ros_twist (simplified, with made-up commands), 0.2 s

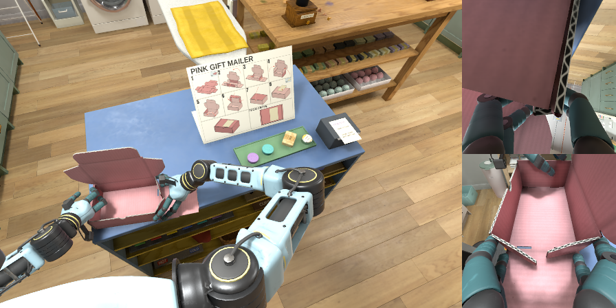R 421 -87 828, 6 76 -65, 100 -8 0, 112, tips 18 -68 130, 19 83 121, -19 64 132, -19 -60 134. L 480 120 860, 81 -17 -56, 5 97 -24, 12, tips 18 12 132, 19 -17 126, -19 -8 129, -19 44 132. Base. Camera 26 -212 1627, 53 -17 -83, -27 -96 2

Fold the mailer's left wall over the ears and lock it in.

right_twist: {linear: {x: 0.000, y: 0.000, z: 0.000}, angular: {x: 0.00, y: 0.00, z: 0.00}}
right_gripper: {position: 0.112}
right_thumb: {thumb_x: 0.000, thumb_y: 0.000, thumb_z: 0.000}
right_index: {index_x: 0.000, index_y: 0.000, index_z: 0.000}
right_middle: {middle_x: 0.000, middle_y: 0.000, middle_z: 0.000}
right_ring: {ring_x: 0.000, ring_y: 0.000, ring_z: 0.000}
left_twist: {linear: {x: 0.000, y: 0.000, z: 0.000}, angular: {x: 0.00, y: 0.00, z: 0.00}}
left_gripper: {position: 0.000}
left_thumb: {thumb_x: 0.000, thumb_y: 0.049, thumb_z: 0.009}
left_index: {index_x: 0.000, index_y: 0.000, index_z: 0.000}
left_middle: {middle_x: 0.000, middle_y: -0.011, middle_z: 0.009}
left_ring: {ring_x: 0.000, ring_y: 0.000, ring_z: 0.000}
cmd_vel: {linear: {x: 0.000, y: 0.000}, angular: {z: 0.00}}
